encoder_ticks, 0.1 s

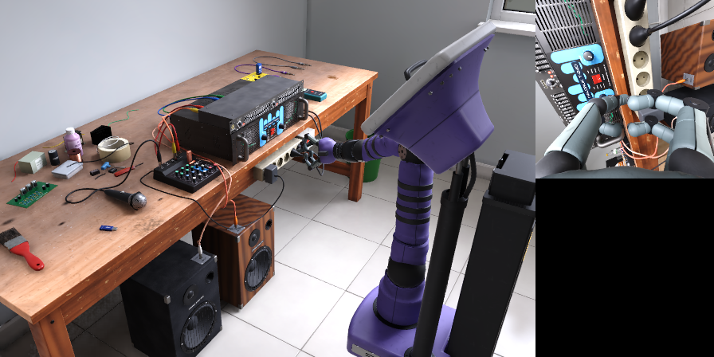R joints 73 4 32 120 105 40 66, 566 -236 761, 96 0 -27, -26 17 -95, 0, tips 0 0 147, 18 11 108, -18 11 108, -18 -11 109. Torso joints 62. Camera -245 1186 1613, 48 -71 -51, -83 -55 -1
2877,2090,2416,3418,3242,2499,2795,0,0,0,147,18,11,108,-18,11,108,-18,-11,109,62

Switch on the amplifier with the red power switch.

2848,2103,2426,3334,3179,2449,2824,0,0,0,147,18,12,109,-18,12,108,-18,-11,109,62
